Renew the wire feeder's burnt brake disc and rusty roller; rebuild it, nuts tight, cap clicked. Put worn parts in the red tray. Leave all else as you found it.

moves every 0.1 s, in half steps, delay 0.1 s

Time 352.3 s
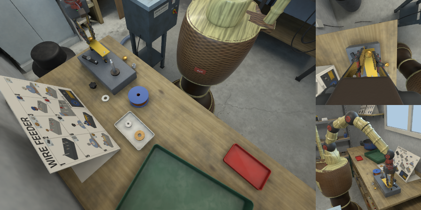C564 R416636413500600500570500571022e493495414

R502496500502378500500
R502496500502378500500
R502496500502378500500
R502496500502378500500
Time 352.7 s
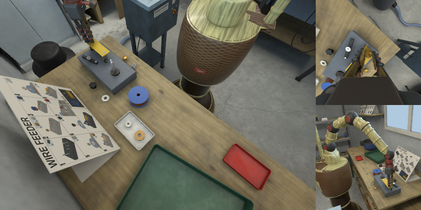C564 R416636414500600500492500600022e493495414

R502496500502378500500
R502496500502378500500
R502496500502378500500
R502496500502378500500
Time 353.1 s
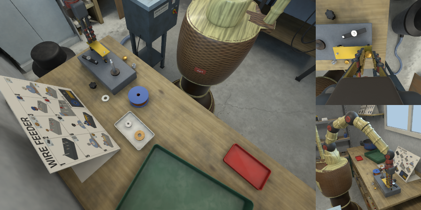C564 R416636414500600499420501560022e493495414

R502496498502386502500
R502494498502422502500
R504490500500462502500
R504490500500488500500
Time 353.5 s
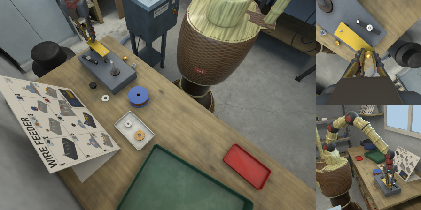C564 R416635413500600500400500498022e493495414

hold
R502496500
hold
hold
R502478500500496500500
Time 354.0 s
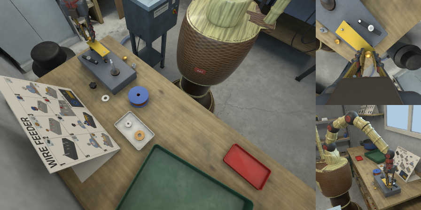C564 R416635413500600500400500496022e494494414

R496460496500492500500
R480452478500482502500
R463464455500472500500
R437494432500462500500
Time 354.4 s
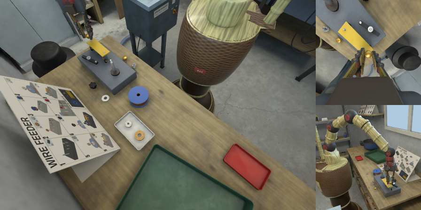C564 R414629412499600500401499490022e495492413

R421524416500458500500
R419558414500456500500
R427574419500454502500
R440592431498454502500
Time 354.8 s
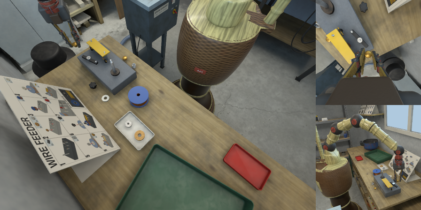C564 R399633396501600501407501462022e485504405

R452600444498456504500
R470602464498460504500
R484590482498466504500
R495564493500478504500
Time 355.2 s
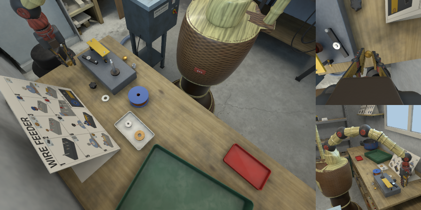C564 R389653384501600500423501436022e475525398

R500538500500488504500
R502514500
hold
hold
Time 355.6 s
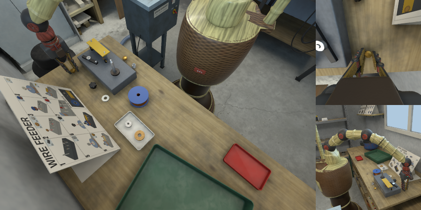C564 R388663383500600500431500428022e473532398

hold
hold
R504498502500500500513
hold
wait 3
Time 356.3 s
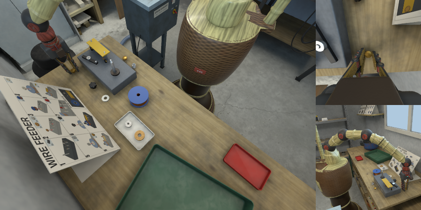C564 R388663383500600500431500428022e473532398

hold
hold
R502494500
hold
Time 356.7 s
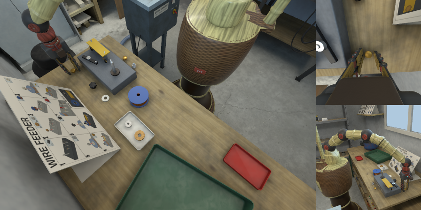C564 R388663384500600500430500428035e473532398

R502496500
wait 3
R502478500
R504458500500500500523
R506426503
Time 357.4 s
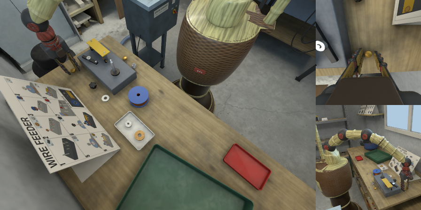C564 R388662383500600500431500428035e473532398

R517406508
R532390518
R553392528
R574404541
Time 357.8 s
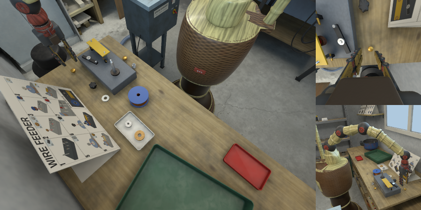C564 R392643386499600500430499428046e478518399

R589422549
R602442554
R606460557
R604482554
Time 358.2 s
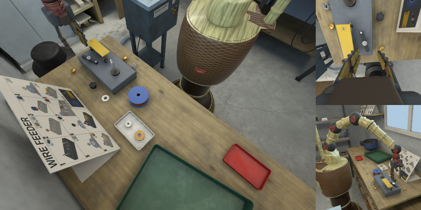C564 R407630394499600500430499428058e491497404

R593500549
R566518536
R538526520
R517520508
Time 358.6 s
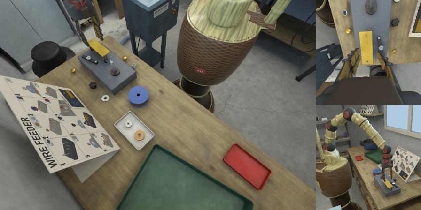C564 R425630403499600500431499428058e501487409

R506506503
hold
hold
hold
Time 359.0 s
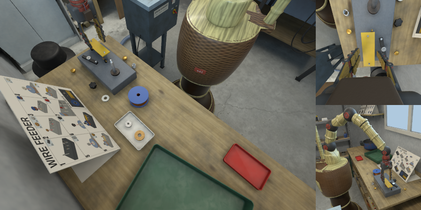C564 R426632404500600500431500428058e500488409

R502508500
R500520498
R500530498
R500526500500500500482
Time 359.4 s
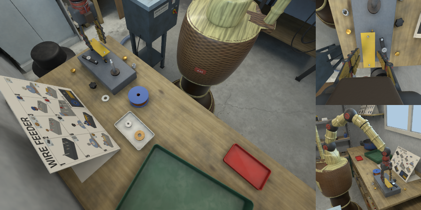C564 R426635404500600500430500428058e499490409

R504516502
R504504502
hold
hold
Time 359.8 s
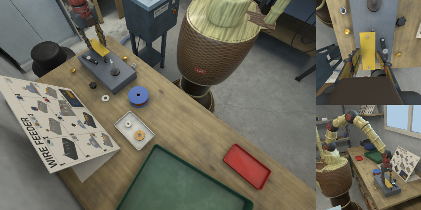C564 R426639404500600500430500428050e497492409

hold
hold
R502496500500500500492
hold
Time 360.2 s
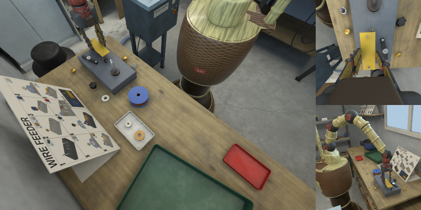C564 R426639404500600500430500428047e497492409

hold
hold
hold
hold
hold
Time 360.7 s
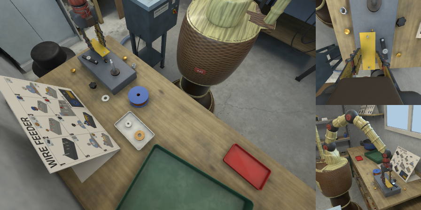C564 R426639404500600500431500428047e497492409

R504476500
R506454499
R522428484
R546422467
R573428442
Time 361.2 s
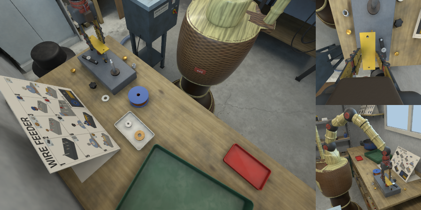C564 R428632403500600500430500428047e501487409

R597446423
R611468412
R613482408
R615494409
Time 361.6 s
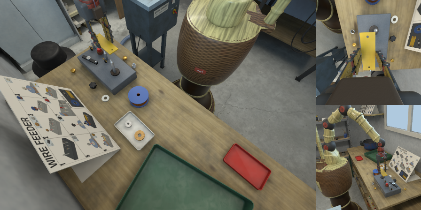C564 R445620389499600501430500428047e517475402

R615502411
R615510411
R613516408496500500500
R613524408
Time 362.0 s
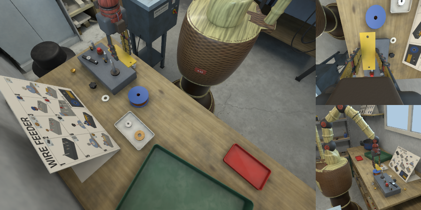C564 R464620373499600501430500428047e529470395

R613530410
R611540412
R609550414
R604562417
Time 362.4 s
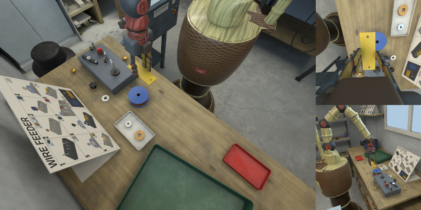C564 R489627352499600501430500428047e537471386

R599574423
R586592433
R571606446
R549608463
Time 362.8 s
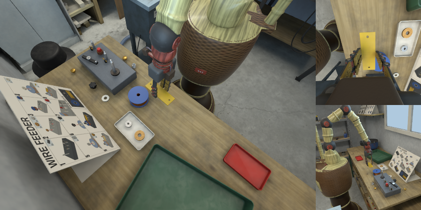C564 R508642337499600501430500428047e539478371

R527598479496500498500
R511572493
R504546500
R500520502
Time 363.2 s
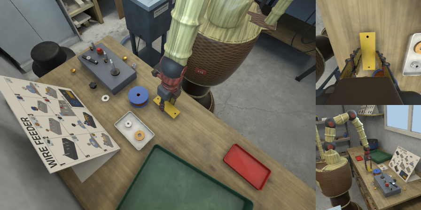C564 R515662331500600501430500428047e534493358

hold
hold
hold
R500498502
